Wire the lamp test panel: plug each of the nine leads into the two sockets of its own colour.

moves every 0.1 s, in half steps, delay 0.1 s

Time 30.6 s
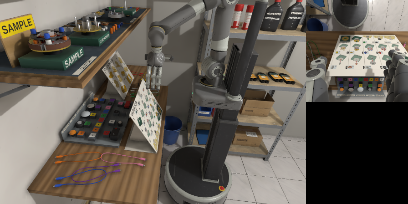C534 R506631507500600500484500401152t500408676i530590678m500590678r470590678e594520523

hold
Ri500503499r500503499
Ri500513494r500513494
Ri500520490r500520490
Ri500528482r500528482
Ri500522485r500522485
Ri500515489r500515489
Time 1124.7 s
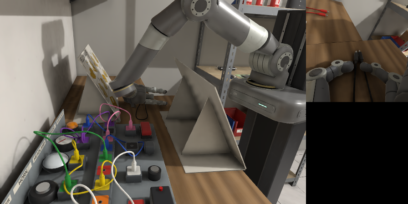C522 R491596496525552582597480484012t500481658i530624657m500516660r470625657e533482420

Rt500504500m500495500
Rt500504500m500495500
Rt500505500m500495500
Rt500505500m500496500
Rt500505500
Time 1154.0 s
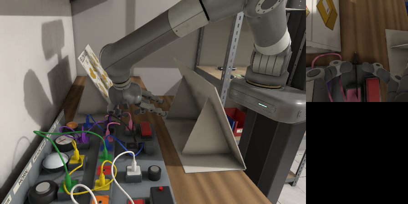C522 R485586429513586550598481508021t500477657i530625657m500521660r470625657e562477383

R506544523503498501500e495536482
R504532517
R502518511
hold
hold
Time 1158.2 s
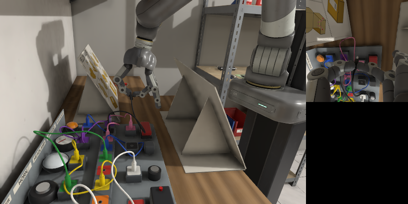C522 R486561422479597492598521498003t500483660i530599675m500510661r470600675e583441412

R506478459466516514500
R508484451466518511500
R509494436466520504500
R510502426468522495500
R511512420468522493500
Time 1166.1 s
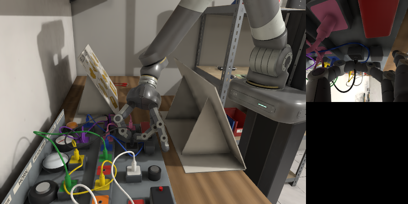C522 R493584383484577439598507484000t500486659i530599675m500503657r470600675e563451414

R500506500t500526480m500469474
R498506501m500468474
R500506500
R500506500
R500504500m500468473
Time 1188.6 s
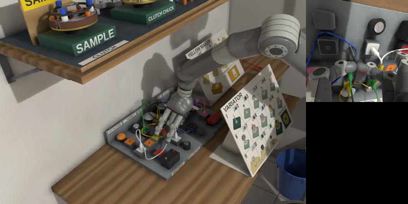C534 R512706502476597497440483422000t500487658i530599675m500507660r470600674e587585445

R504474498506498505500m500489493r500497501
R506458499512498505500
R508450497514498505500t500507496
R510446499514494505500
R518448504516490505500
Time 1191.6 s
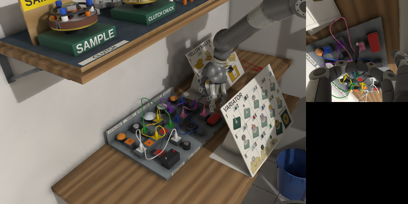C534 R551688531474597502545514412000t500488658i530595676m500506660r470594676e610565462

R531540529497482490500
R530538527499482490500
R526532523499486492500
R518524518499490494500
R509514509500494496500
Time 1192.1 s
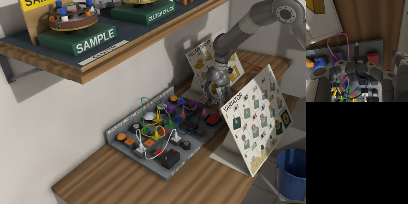C534 R558698538482598497558508419000t500488658i530595676m500506660r470594676e604570468

hold
hold
R502498500
hold
hold
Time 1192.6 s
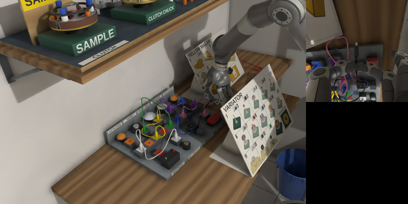C534 R560700539484599497561507421000t500488658i530595676m500506660r470594676e603571470

hold
hold
R508530503500498478500
R516558505500494456500
R513564507500494458500
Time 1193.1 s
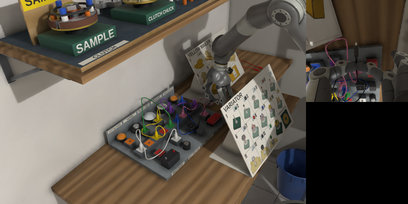C534 R562704539495600497562500422000t500488658i530595676m500506660r470595676e594579469

R517556508501498472500
R516538505501500486500
R504522500
hold
hold
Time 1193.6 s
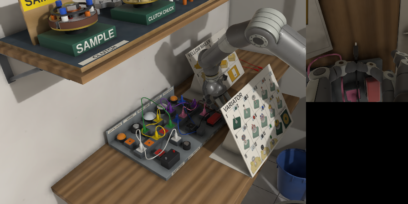C534 R564715540514599497562489423000t500488658i530595676m500506660r470595676e585588469

hold
hold
hold
hold
Rt500506497i500502499m500492495r500503499
Rt500499498i500514493m500501497r500513493
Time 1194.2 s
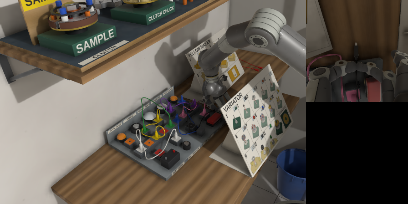C534 R565715540514599497563489423000t500488658i530595676m500506660r470595676e586588469

Rt500491501i500517491m500511500r500524485
Rt500488500i500522487m500515501
Rt500488501i500516489m500514501r500515490
Rt500493500i500513489m500508501r500508494
Rt500497500m500503500r500505496
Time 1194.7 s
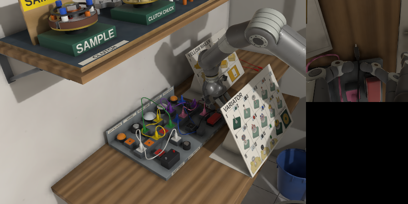C534 R565715540514599497563489423020t500477658i530619662m500521660r470619661e586588469

Rr500505496
Rm500499500
Rt500501500
Ri500501500
hold
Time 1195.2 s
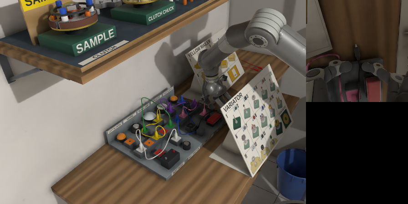C534 R565715540514599497563489423022t500476658i530624657m500522660r470625657e586588469

hold
R500486500
R502470500
R504462502
R504466504
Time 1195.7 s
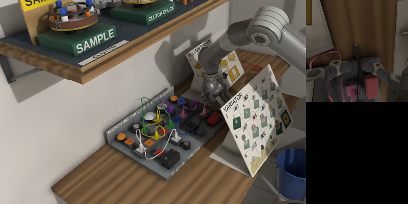C534 R565710541513599497563490423022t500476658i530625657m500521660r470625657e588585468

R502480502
hold
hold
hold
R502500500507494493500
R502498500511490487500
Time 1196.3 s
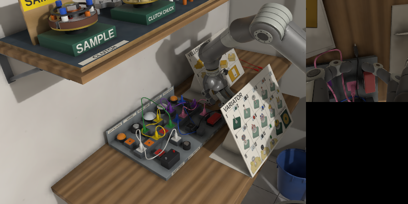C534 R565707541514599498563489423022t500476658i530625657m500521660r470625657e588584466

R498498498514488483500
R500498500514488481500
R502500500514488481500
R502500500514488483500
R502502500514488483500
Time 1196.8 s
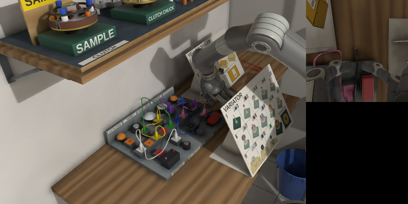C534 R566707541528595511569488429022t500476658i530625657m500521660r470625657e584588458

R500502500514488483500
R500504500514488483500
R502504498514488481500e476538456
R502504498514488481500e473550445
R500506498512488483500e475554445
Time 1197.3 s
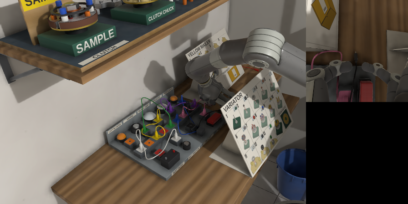C534 R567707542542586529575485436022t500476658i530625657m500521660r470625657e576599444

R500504500509492491500
hold
R502498502500500500500
hold
hold
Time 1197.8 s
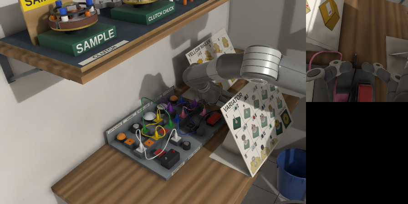C534 R567708542545582535577484439022t500476658i530625657m500521660r470625657e575604440

R508516505
R515532509
R517538512
R515534509
R511524507
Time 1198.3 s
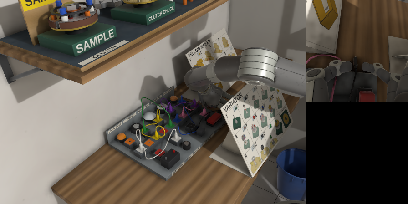C534 R569714543545582535577483439022t500476658i530625657m500521660r470625657e573607442

R508516505
hold
hold
hold
Rt500504500m500495500
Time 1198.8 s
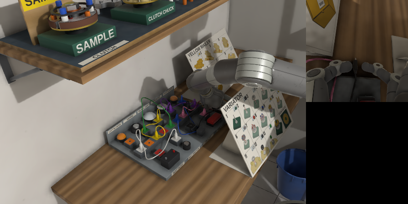C534 R571717545545582535577483439022t500476658i530625657m500521660r470625657e572608443

hold
Rt500504500m500495500
Rt500504500m500495500
Rm500495500
Rt500503500m500495500
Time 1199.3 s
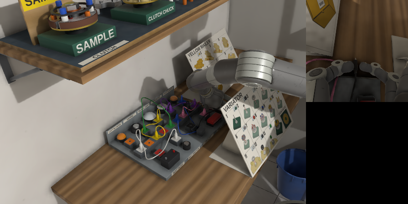C534 R571717545545582535577483439011t500481658i530625657m500515660r470625657e572608443

Rt500504500m500495500
Rt500504500m500495500
Rt500504500m500495500
Rt500503498m500495497r500499501
Rt500509495i500496503m500485491r500494505
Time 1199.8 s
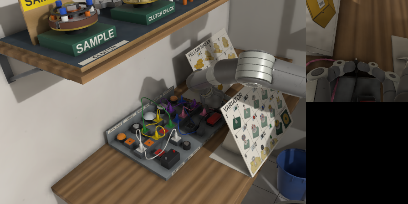C534 R571717544545582535577483439004t500484659i530625657m500511662r470625657e572608443

Rt500514491i500492506m500477484r500493506
R500498500t500516490i500492507m500475483r500493506
R500492500i500492506r500492506
R500486500i500492506r500492506
R500482500t500517489i500492506m500475483r500492506
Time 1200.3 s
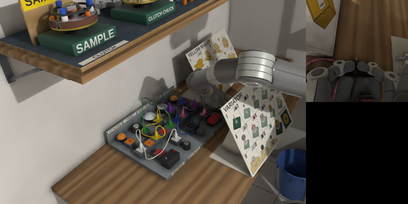C534 R571716544545582535577483439003t500484659i530614666m500510661r470614665e573607442

R500478502i500492505r500492505
R500472500i500492505r500492505
R500476500r500492505
Ri500493504r500492505
hold
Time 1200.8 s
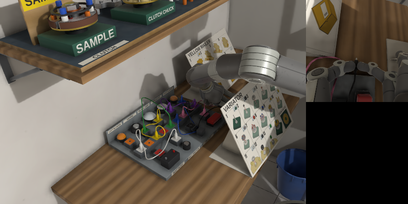C534 R571710545545582535577484439003t500484660i530605672m500510661r470604672e574605442

R500500500
Ri500497501
R500490502497500506500t500520486m500470478
R500472504494500520500t500521485i500498501m500469476
R500458504491500531500i500496501
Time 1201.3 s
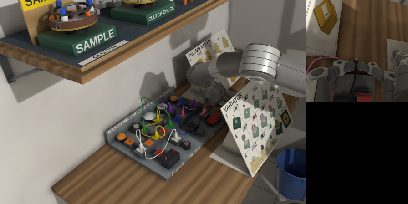C534 R570708545539586533578487439003t500484660i530598675m500510661r470599675e577599443

R498452504490500537500
R490450499488500539500i500497501
R483448492486502537500
R475450486484504537500
R466454479482506537500
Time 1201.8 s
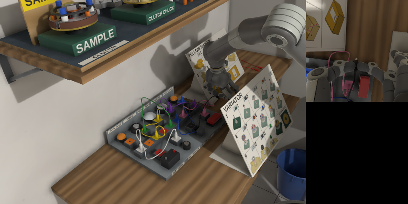C534 R567695544510597523579506439003t500484660i530595676m500510661r470599675e592579449

R464456475483506535500
R461460470481506534500
R459468466481508534500
R457476464481508534500
R452484457479510532500
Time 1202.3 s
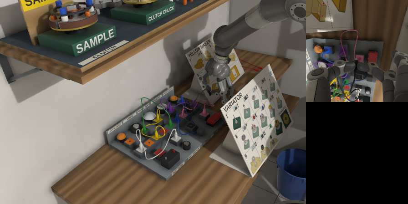C534 R554684534475597505569521430003t500484660i530595676m500510661r470599675e612563458

R447494449475512526500
R445508445472514519500
R445520445468516515500
R449528445469516511500
R453532447471516511500
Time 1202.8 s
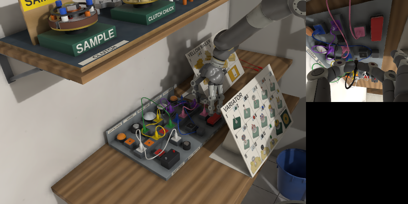C534 R540686520459590488555514418003t500484660i530595676m500510661r470599675e613563462

R460532452473514509500
R467528463477512508500
R478518476485508505500
R493508489
R500502498498500502500
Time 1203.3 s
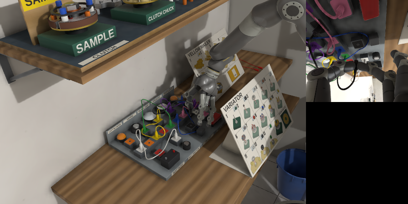C534 R531692510452584476545500411003t500484660i530595676m500510661r470599675e607567466

R502502500
hold
hold
hold
R500518500500502498500
R500534498502502498500
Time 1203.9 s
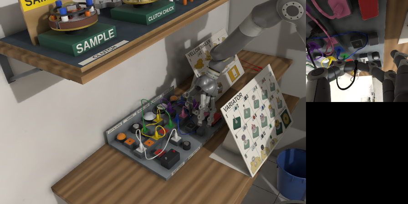C534 R532692510451584475546500411003t500484660i530595676m500510661r470599675e607568466

R500542496502502498500
R500538496502504500500
R500528498
R500516498
hold
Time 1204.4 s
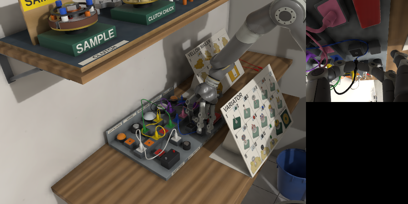C534 R532702509451584478543501410003t500484660i530595676m500510661r470599675e602572468

hold
hold
R500502502502492500500
R500504504502486500500
R500508504
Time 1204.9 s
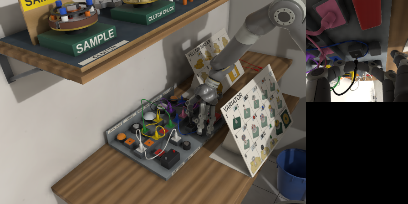C534 R532703509452585477547502412003t500484660i530595676m500510661r470599675e601572468

R500510502
R500508500
hold
hold
hold
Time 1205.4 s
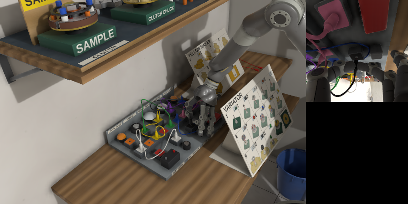C534 R532705509453585475549502413003t500484660i530595676m500510661r470599675e599573469

R502500498
R502502498
R500506500
R500508500
hold
hold
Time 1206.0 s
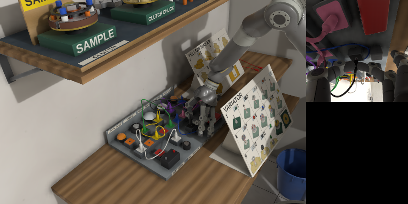C534 R532706509453585476549502413003t500484660i530595676m500510661r470599675e599574469

R500502500
hold
hold
hold
hold
hold
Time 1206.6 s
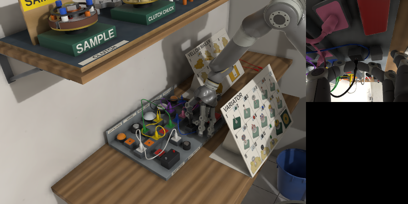C534 R532706509453585476549502413003t500484660i530595676m500510661r470599675e599574469

R500504500
R500508500t500526481m500463469
R500510498t500527480m500462468
R500510498t500527479m500462467
R500512498
R500514498
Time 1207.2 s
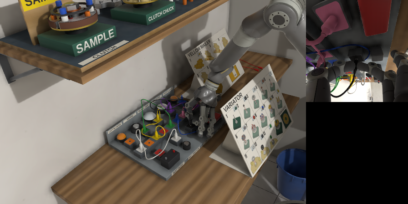C534 R532706509452584476549502413003t500483660i530595676m500510661r470599675e599574470

R500516498
R500518498
R500520496
R500520498t500528478m500463471
hold
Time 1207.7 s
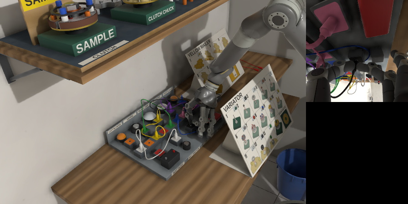C534 R532708509452584476548503413000t500484660i530595676m500505657r470599675e598575470

R498510496t500525481m500470476
hold
hold
hold
hold
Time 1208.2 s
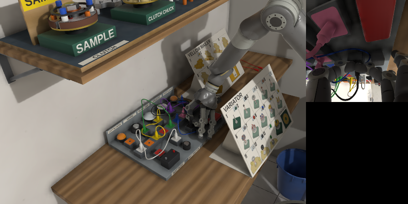C534 R532709510453585476548502412000t500486659i530596676m500503656r470599675e597576471

hold
R500502496m500470476
Rt500518487i500505497m500479485r500506496
R500500496t500505495i500513493m500498498r500514491
R500498496t500496499i500523486m500513503r500523484
Rt500495499i500522486m500515504
Ri500517487r500514489
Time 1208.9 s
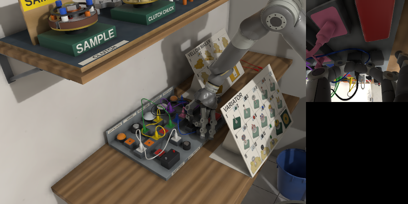C534 R532709509453585476548502413000t500484658i530612667m500507656r470615664e597576471

Rt500496500m500508503r500506495
Rt500498500m500503501
Rm500501500
Rt500499500
R498500500
hold
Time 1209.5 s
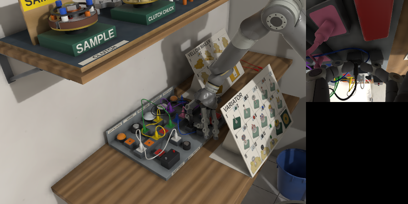C534 R532709509453585476549502413014t500480657i530624657m500518660r470625657e597576470

R498498500
R500486500t500499501
R498474500
R490472497
R484478495
R488490497t500501500
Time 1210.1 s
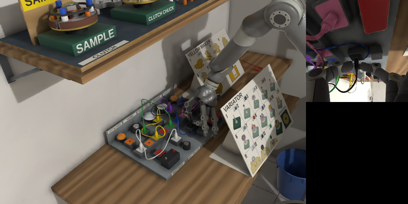C534 R530704509453585475549502413015t500480658i530624657m500518660r470625657e600573469

hold
R500500500
hold
Rt500504500m500496500
R500498498t500505500m500495500
R500496498
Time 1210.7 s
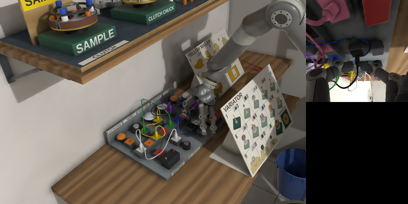C534 R529703508453585476549502413013t500481658i530624657m500517660r470625657e600573468

Rt500504500m500495500
Rt500504500m500495500
Rt500499500m500499500
Rt500508494i500499502m500486491r500498502
Rt500516488i500496503m500473480r500494505
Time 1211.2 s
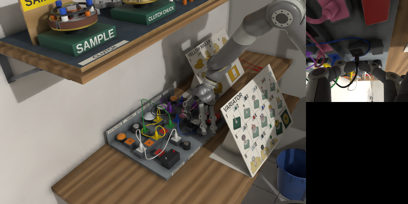C534 R529703508453585476549502413004t500485659i530624657m500513661r470625657e600573468

Rt500523482i500493506m500465470r500492506
R502502502i500493506r500492506
Rt500525482i500492506m500463469r500492506
Ri500492506r500492505
R500506500i500492506r500492505
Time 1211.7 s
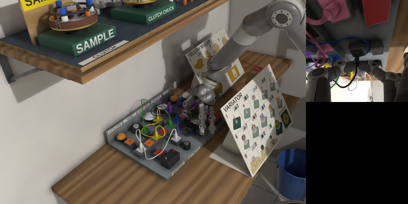C534 R529703508452585476549502413004t500485659i530617663m500512660r470615664e600573468

R500508500t500525481i500492505r500492505
R502512500i500492505m500462469r500492505
R502514500i500492505r500492505
R502516500i500492505r500492504
R502518500i500491504r500492504
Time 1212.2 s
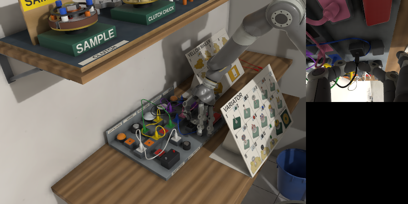C534 R529703508452584476549502413004t500485659i530605671m500513660r470603672e600573469

R502520498
R502522498500500498500
R500520498i500498501r500498501
R498518498
R498522498
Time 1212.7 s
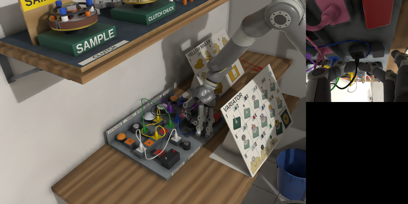C534 R530705509452585476549503413004t500485659i530596675m500513660r470596676e599574469

R498524498
R500528498
R500530498
R500534498
hold
hold
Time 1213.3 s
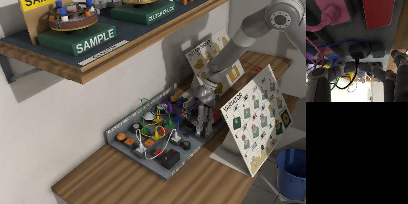C534 R529705509452584476549503413004t500485658i530595676m500513660r470595676e599574469

hold
R500516498t500523484i500502499m500465474r500502499
R498500498t500512492i500514493m500479487r500514493
R498498498t500499498i500522487m500498497r500521487
R500496498t500494499i500520487m500506499r500525483
R504492502t500494499i500516489m500507499r500518487
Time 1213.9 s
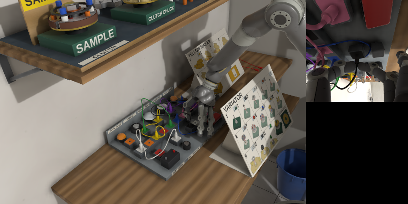C534 R529704508453585476549502413005t500484658i530613666m500512659r470613666e599574469

R510486505t500494500i500511491m500508501
R518478504504500498500t500498500i500507494m500503501r500505496
R520468500513500495500r500501499
R515460491525498488500i500505496m500499500
R511458485536498483500i500505496m500499500e554460439
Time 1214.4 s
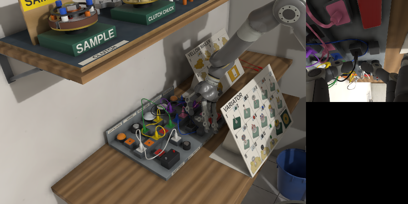C534 R534697509456589484550509414016t500479657i530620661m500519660r470624657e606567462

R503470488527500489500e544470460
R500486498i500503497
hold
hold
R500500498502500500500
